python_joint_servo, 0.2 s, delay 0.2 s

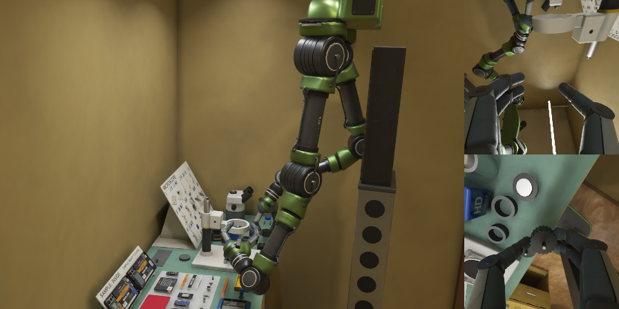R joints -14 -26 94 36 -35 128, 304 -120 839, 2 5 -100, -74 -68 -5, 33, tips 0 -24 144, 12 26 146, -12 26 146. L joints 56 2 34 101 -108 135, 311 213 989, 17 -92 34, 96 23 15, 54, tips 0 37 145, 12 -35 146, -12 -35 146. Torso joints 832. Base. Camera -105 1579 1591, 31 -92 -23, -95 -32 3
right.servo_j([-0.243, -0.457, 1.649, 0.633, -0.614, 2.234])
right.gripper.move(0.033)
right.move_thumb(0.000, -0.024, 0.144)
right.move_index(0.012, 0.026, 0.146)
right.move_middle(-0.012, 0.026, 0.146)
left.servo_j([0.973, 0.031, 0.600, 1.761, -1.891, 2.348])
left.gripper.move(0.054)
left.move_thumb(0.000, 0.037, 0.145)
left.move_index(0.012, -0.035, 0.146)
left.move_middle(-0.012, -0.035, 0.146)
torso.move(0.832)
base.move(0.000, 0.000, 0.000)

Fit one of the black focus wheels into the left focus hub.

right.servo_j([-0.134, -0.483, 1.765, 1.302, -1.044, 1.587])
right.gripper.move(0.019)
right.move_thumb(0.000, -0.004, 0.137)
right.move_index(0.012, 0.008, 0.141)
right.move_middle(-0.012, 0.010, 0.141)
left.servo_j([0.972, 0.031, 0.600, 1.762, -1.890, 2.349])
left.gripper.move(0.055)
